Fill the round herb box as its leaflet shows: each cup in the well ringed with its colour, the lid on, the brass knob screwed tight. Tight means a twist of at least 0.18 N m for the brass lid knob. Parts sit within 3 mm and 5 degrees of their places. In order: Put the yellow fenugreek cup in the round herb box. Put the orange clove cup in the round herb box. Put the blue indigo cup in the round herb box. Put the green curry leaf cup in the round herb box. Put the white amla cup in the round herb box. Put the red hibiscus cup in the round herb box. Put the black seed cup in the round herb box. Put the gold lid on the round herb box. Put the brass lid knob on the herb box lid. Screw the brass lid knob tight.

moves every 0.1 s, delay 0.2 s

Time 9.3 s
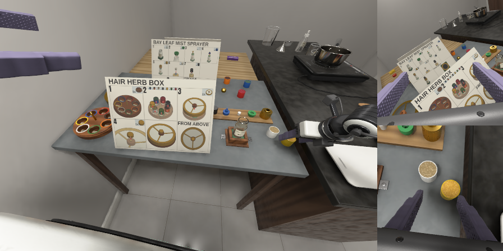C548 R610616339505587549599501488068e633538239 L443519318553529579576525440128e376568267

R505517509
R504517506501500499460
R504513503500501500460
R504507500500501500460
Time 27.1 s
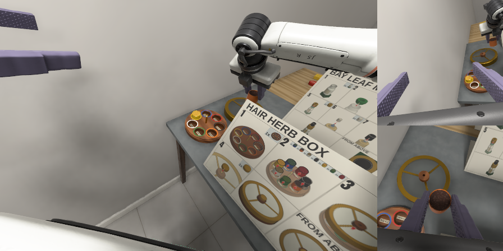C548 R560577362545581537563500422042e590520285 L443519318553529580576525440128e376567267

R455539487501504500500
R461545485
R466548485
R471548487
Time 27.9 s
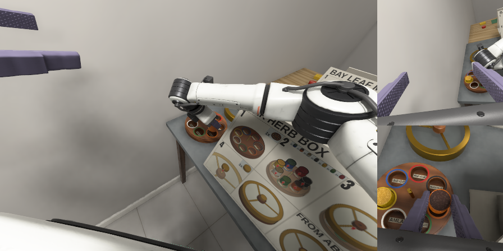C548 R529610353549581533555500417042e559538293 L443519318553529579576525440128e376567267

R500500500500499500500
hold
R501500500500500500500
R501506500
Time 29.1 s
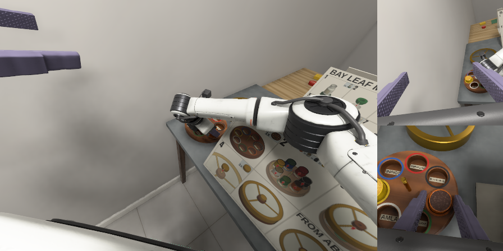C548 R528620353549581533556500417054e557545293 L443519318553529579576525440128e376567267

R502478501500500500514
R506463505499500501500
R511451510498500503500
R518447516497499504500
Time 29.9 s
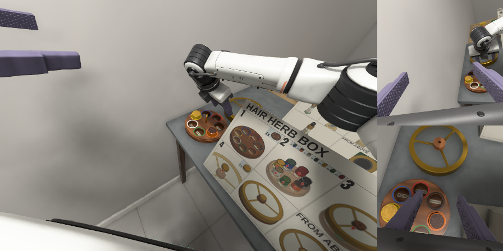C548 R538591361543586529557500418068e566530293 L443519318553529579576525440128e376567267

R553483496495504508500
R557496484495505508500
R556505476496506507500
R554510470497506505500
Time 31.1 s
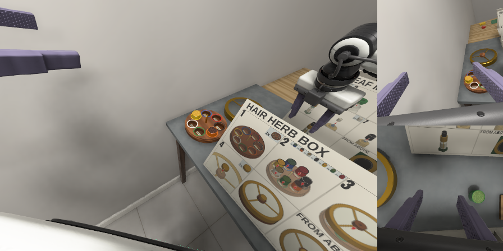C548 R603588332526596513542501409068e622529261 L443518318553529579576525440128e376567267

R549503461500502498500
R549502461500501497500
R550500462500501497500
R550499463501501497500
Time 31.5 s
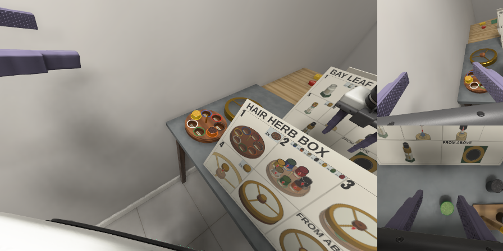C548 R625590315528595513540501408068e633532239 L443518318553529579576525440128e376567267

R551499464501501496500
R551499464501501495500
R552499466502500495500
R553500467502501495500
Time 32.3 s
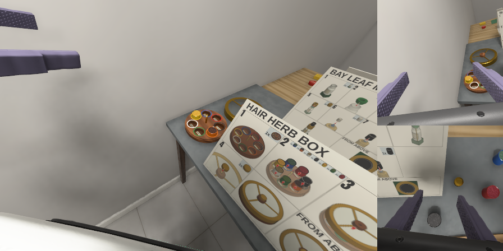C548 R670590284540590516538500407068e635536201 L443518318553529579576525440128e376567267

R554511472501504496500
R554514472501504496500
R554515473501504496500
R554516473501505496500
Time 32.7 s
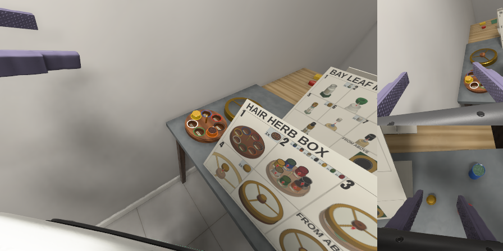C548 R694595271545588516533500406068e633538192 L443519318553529579576525440128e376567267

R554517475501505496500
R550521477501504496500
R544525480501504497500
R529526487
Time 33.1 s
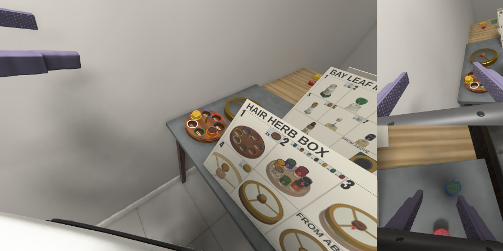C548 R721603258551585514526500404068e634537196 L443519318553529579576525440128e376567267

R513523495501501498500
R503514500
hold
hold
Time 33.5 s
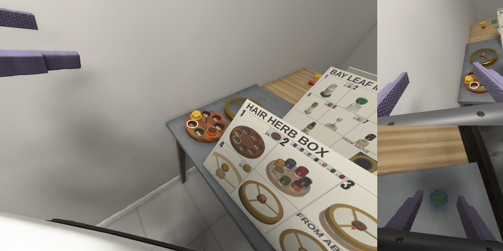C548 R729612254553584513524500403068e635537201 L443519318553529579576525440128e376567267

hold
R502511501499500500500
R505521501
R506523502
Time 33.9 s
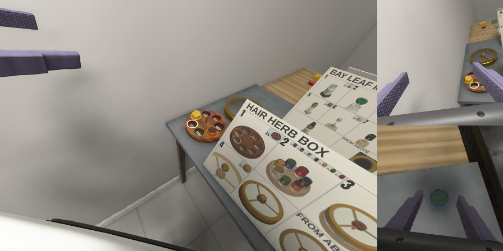C548 R729613255553584513524500403068e635538201 L443519318553529579576525440128e376567267

R506519502500500501460
R504510501500500500460
R501503501500500500460
R500500499500500500460
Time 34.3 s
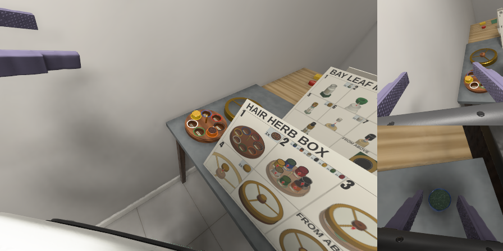C548 R731622255553584513524500403060e636539209 L443519318553529579576525440128e376567267

R500500500500500500460
R500500500500500500490
R499498500500500500490
R498489501500500500490
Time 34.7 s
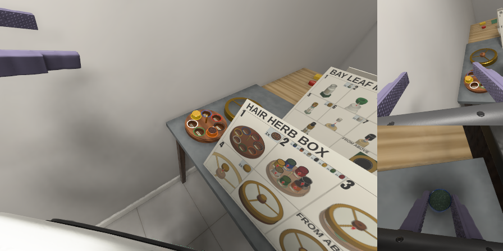C548 R731623255553584513524500403042e636539209 L443519318553529579576525440128e376567267

R495477503
R483467509500499500500
R470463515500498500500e495498472
R458469521500497500500e494503473
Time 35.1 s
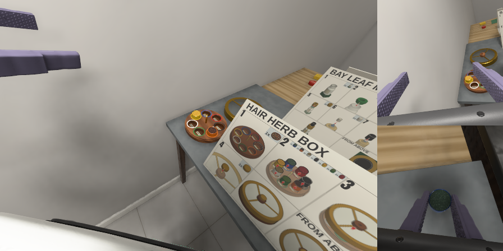C548 R728614257553584513525500403042e635538203 L443519318553529579576525440128e376567267

R450480526500497500500e494503479
R446486528500496501500e495502487
R444487529500496501500
R444487528500496501500
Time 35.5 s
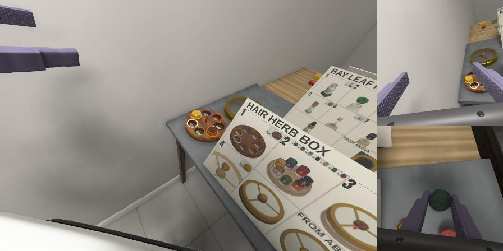C548 R707602267553584516529499404042e633538193 L443518318553529579576525440128e375566267

R444488528500496501500
R444489529500496501500
R444489530499496501500
R445490532499496501500
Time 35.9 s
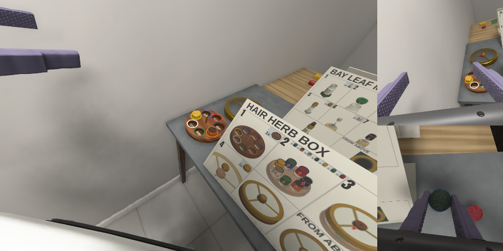C548 R686597278552583519534500406042e633538192 L443518318553529579576525440128e376567267

R446491533500496501500
R447492535500495501500
R448493536500494501500
R449493537500495501500e503493542
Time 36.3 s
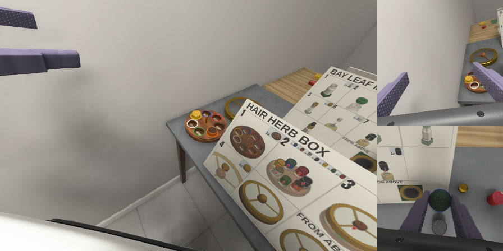C548 R663592292551584521539500408042e635537201 L443518318553529580576525440128e375567267

R450493538500495501500e501490546 Le502502501
R450494539500494500500e497490549
R452494540500494500500
R452495540500494501500
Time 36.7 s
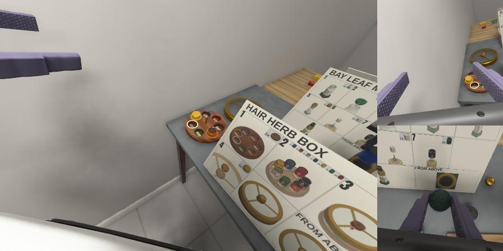C548 R638589310548584526548500412042e636533224 L443519318553529580576525440128e376567267

R453496541500494501500
R453497542500493500500
R453497543500493500500
R455497543501493500500e475494545
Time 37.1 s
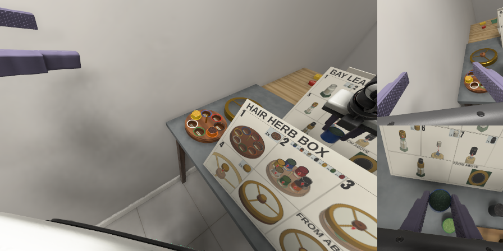C548 R617588328545584529556499417042e630531247 L443518318553529580576525440128e376567267

R455498543501492500500e472493542
R455499544501492500500
R455500544501492500500
R456501544501492500500
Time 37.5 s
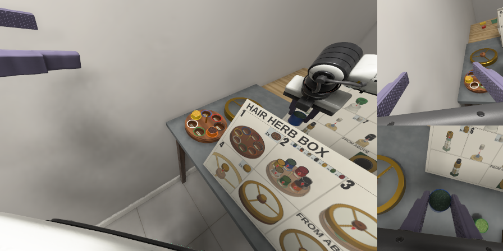C548 R600587345542584533563499422042e621529262 L443519318553529580576525440128e376567267

R456501544501491500500
R455502544501490501500
R454503543501490501500
R453506541501490500500
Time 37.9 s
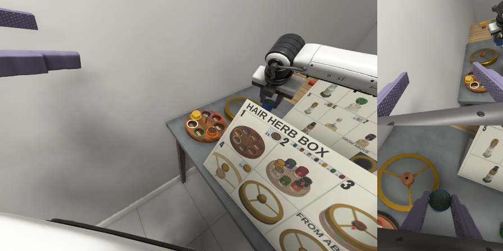C548 R580587364538584538572499431042e604529278 L443519318553529580576525440128e376567267

R451508538501489500500
R448511531501488500500
R446514524502487500500
R445519515502487500500
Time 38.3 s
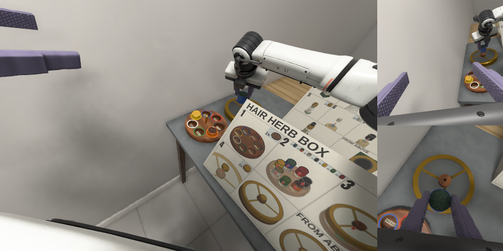C548 R559591381531585543582499442042e583532289 L443519318553529580576525440128e376567267

R445526507501488500500
R450531503501490500500
R457534501500492500500
R473531500500495500500
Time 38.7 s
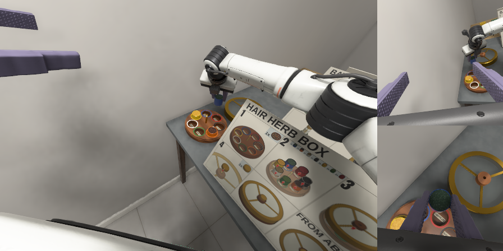C548 R534600386523584549591500458042e565537293 L443519318553529580576525440128e376567267

R489525500
R499513500
R499504499
hold
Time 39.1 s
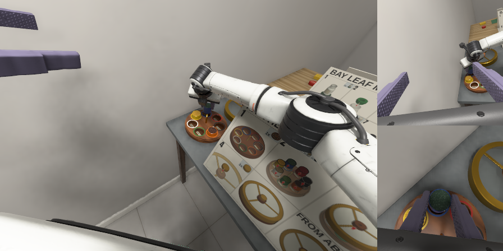C548 R525613386520584550593499463042e555544293 L443519318553529579576525440128e376567267

hold
R500507500
R500515499
R500518499
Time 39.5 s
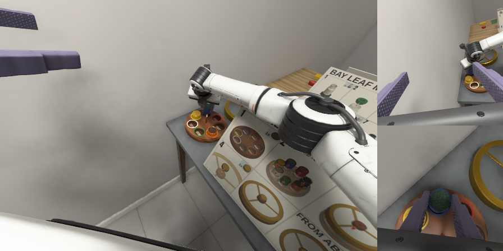C548 R524613386520584550593500463042e555545293 L443519318553529579576525440128e376567267

R500516500500499500514
R500509500500499500512
hold
R500500500
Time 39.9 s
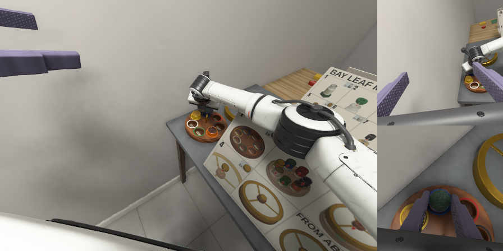C548 R524620386520584550593499464042e554549292 L443519318553529579576525440128e376567267

hold
hold
hold
hold
R500498500
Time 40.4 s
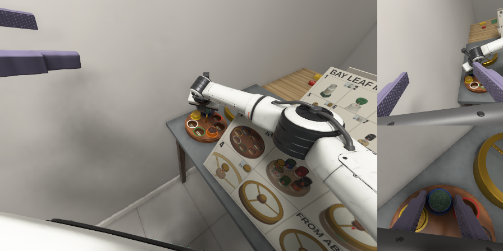C548 R524620386520584550593500464054e554549292 L443519318553529579576525440128e376567267

R501489500
R504478498499500501514
R515467494496500502500
R527462490492500503500
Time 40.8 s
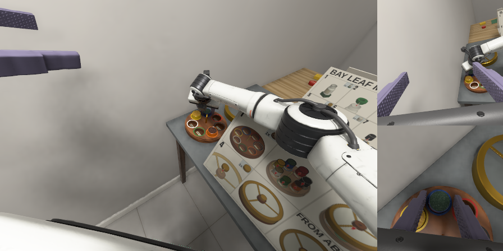C548 R525616386519585550593500464054e557546293 L443519318553529579576525440128e376567267

R540469484488499504500
R549479479485499505500
R554487474485499506500
R553491470486498506500
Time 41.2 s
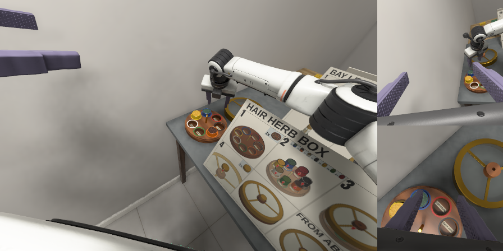C548 R541602379514592536594499465068e573538292 L443519318553529579576525440128e376567267

R552495466487497505500
R550498463488497504500
R548501460489498503500
R547504458489497503500
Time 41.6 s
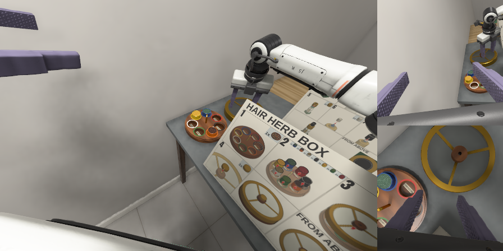C548 R561599367506598521595501468068e589537287 L443519318553529579576525440128e376567267

R545506457490496503500
R544508457491496502500
R542511456492495502500e534501469
R541513455493494501500
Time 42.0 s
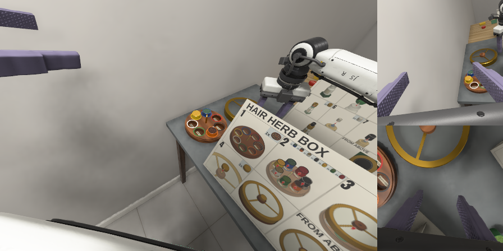C548 R583601347501600506597500474068e611538273 L443519318553529579576525440128e376567267

R539510454498495500500
R538508452501497500500
R537504451502499500500
R536504452502500500500
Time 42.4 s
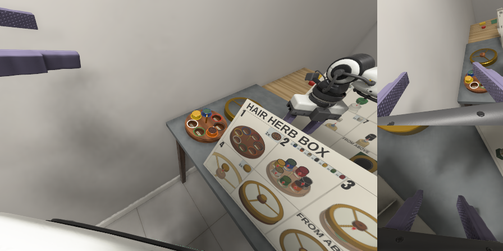C548 R598605330500600503598500481068e622538260 L443518318553529579576525440128e376567267

R533509455502500500500
R529515461501500500500
R519519475
R508520489500500500500
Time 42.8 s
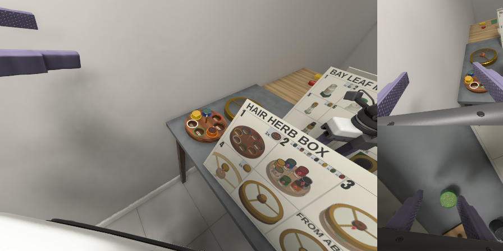C548 R615610308501600507598501481068e635539231 L443518318553529579576525440128e376567268

R502513497
hold
R500500500
hold
